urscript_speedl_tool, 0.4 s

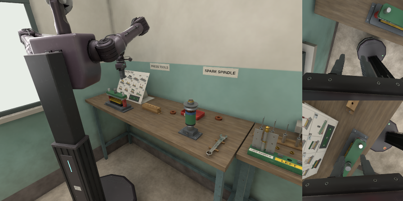R -258 283 1261, -1 100 -2, -18 -2 -98, 38. L -617 245 1322, 0 100 0, 87 0 -50, 38. Base. Camera 561, -3 37 93, 100 8 0

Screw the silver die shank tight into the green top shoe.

halt
